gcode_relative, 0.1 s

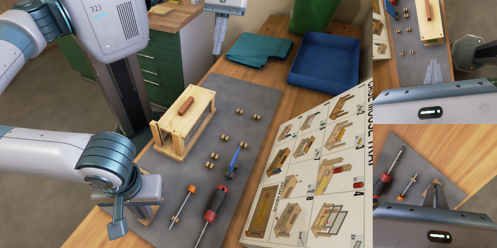R 690 -276 843, 0 0 -100, -62 -78 0, 8. L 438 214 995, 12 -32 -94, -93 -36 0, 0. Base. Camera 904 -269 1362, -55 38 -75, 63 78 -7

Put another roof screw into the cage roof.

T1 G91 G1 X-7.1 Y10.4 Z23.2 A0.0 B0.0 C3.6 S0.0
T2 G91 G1 X0.1 Y-0.5 Z-0.1
